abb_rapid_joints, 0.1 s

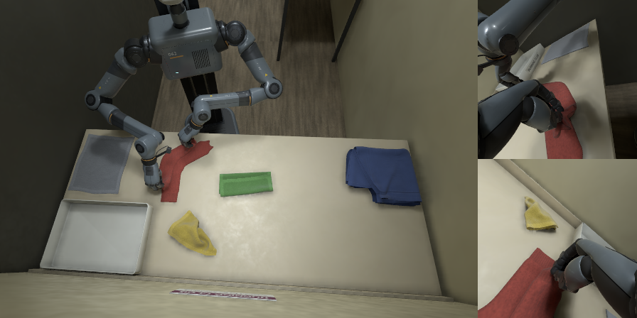R joints 21 61 -39 117 25 -71 69, 572 -268 67, 2 1 -100, 97 -25 1, 0, tips 16 50 118, 24 54 124, 6 55 123, -13 51 121. L joints 43 35 -71 126 38 -63 24, 381 -104 65, 0 0 -100, -34 94 0, 0, tips 17 -48 120, 25 -61 126, 6 -51 123, -13 -49 121. Torso joints 642. Base. Camera 1009 54 1196, -38 5 -92, 22 97 -4
T_ROB_R: MoveAbsJ [20.6,61.1,-38.8,116.6,24.9,-71.1,68.6], vmax, fine, tool0;
T_ROB_R: g_MoveTo 0.0;
T_ROB_R: Set_thumb [15.8,50.1,118.2];
T_ROB_R: Set_index [24.1,54.1,123.6];
T_ROB_R: Set_middle [5.6,54.7,123.3];
T_ROB_R: Set_ring [-12.9,50.9,121.4];
T_ROB_L: MoveAbsJ [43.5,35.4,-70.9,125.9,37.7,-62.7,24.4], vmax, fine, tool0;
T_ROB_L: g_MoveTo 0.0;
T_ROB_L: Set_thumb [17.5,-48.0,120.3];
T_ROB_L: Set_index [24.7,-60.7,126.1];
T_ROB_L: Set_middle [5.6,-50.9,122.7];
T_ROB_L: Set_ring [-12.8,-49.3,121.3];
Set_torso [641.9];
Set_base [0.0,0.0,0.0];

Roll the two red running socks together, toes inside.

T_ROB_R: MoveAbsJ [20.8,62.5,-37.2,118.6,27.0,-73.0,68.0], vmax, fine, tool0;
T_ROB_R: Set_thumb [21.6,70.3,106.4];
T_ROB_R: Set_index [22.2,35.9,114.7];
T_ROB_R: Set_middle [5.6,46.5,119.2];
T_ROB_R: Set_ring [-13.1,51.6,121.4];
T_ROB_L: MoveAbsJ [44.8,35.0,-69.8,127.0,39.1,-64.6,25.2], vmax, fine, tool0;
T_ROB_L: Set_thumb [21.5,-73.1,106.0];
T_ROB_L: Set_index [22.7,-33.8,114.1];
T_ROB_L: Set_middle [5.6,-44.1,119.4];
T_ROB_L: Set_ring [-12.8,-49.2,121.3];
